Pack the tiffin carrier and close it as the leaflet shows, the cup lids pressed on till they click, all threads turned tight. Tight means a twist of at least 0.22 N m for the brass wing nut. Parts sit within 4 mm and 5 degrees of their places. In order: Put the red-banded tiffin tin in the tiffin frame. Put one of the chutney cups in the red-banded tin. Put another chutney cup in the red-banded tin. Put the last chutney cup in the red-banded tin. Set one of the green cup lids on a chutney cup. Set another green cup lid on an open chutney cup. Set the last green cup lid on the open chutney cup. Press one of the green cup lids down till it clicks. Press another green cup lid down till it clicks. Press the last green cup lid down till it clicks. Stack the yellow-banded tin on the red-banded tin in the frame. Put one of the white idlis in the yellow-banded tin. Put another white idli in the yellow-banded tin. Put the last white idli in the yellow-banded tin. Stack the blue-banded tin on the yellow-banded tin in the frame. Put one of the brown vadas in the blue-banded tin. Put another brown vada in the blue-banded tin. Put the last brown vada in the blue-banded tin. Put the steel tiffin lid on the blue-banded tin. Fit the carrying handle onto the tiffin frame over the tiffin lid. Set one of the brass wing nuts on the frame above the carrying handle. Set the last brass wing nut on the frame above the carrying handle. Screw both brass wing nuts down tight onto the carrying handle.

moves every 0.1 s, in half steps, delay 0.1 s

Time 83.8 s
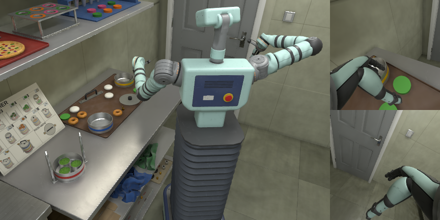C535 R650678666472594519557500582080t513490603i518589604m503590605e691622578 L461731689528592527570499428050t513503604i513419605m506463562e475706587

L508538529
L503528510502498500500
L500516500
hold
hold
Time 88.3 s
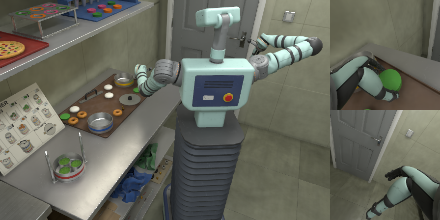C535 R650678666472594519557500582080t513490603i518589604m503590605e691622577 L462745695529591529571500429037t513494604i513427605m506463554e479703593

L480418453500498498500
L470434432500496498500
L459452415500492500500e477528442
L454470405500488500500e479530434
L454482401500486500500e484530431
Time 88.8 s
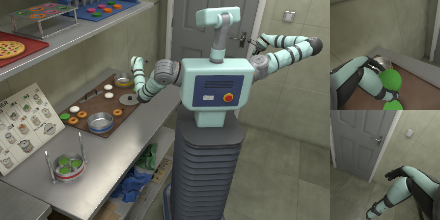C535 R650678666472594519557500582080t513490603i518589604m503590605e691622577 L456727681528591530573500432037t513494604i513427605m506463554e475709582

L452488402498484500500
L452490402498484498500
L452492402500484498500
L452494402500484500500
L454496401498482500500
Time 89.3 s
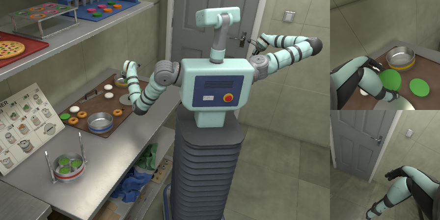C535 R650678666472594519557500582080t513490603i518589604m503590605e691622578 L443723654523591534583500444037t513494604i513427605m506463554e472716562

L454496399498482500500
L454496399500482500500
L454496399500480500500
L456494401498480498500
L456494401498480498500
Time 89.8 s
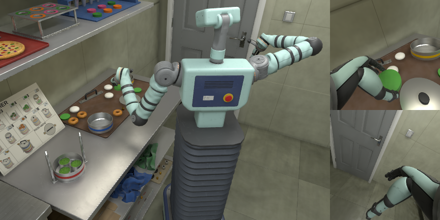C535 R650678666472594519557500582080t513490603i518589604m503590605e691622578 L430722627517591538591500459037t513494604i513427605m506463554e473719543

L456492399500480500500
L458490399500478500500
L458490401498478500500
L460490401498478500500
L460490401500478500500
